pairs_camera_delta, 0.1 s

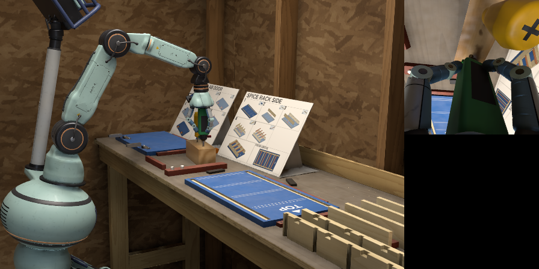R 3 -21 2230, 4 98 18, 99 -6 9, 39, tips 0 -24 144, 23 14 145, -28 15 145. Base. Camera 548, 0 -98 -19

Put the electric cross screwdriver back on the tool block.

position x=+0 y=-1 z=+0 rotation rx=+0.0 ry=+0.0 rz=-0.2 grip=-15 thumb thumb_x=-2 thumb_y=+13 thumb_z=-6 index index_x=-32 index_y=-9 index_z=-18 middle middle_x=+41 middle_y=-14 middle_z=-23 | base forward=+0 left=+0 turn_left=+0.0
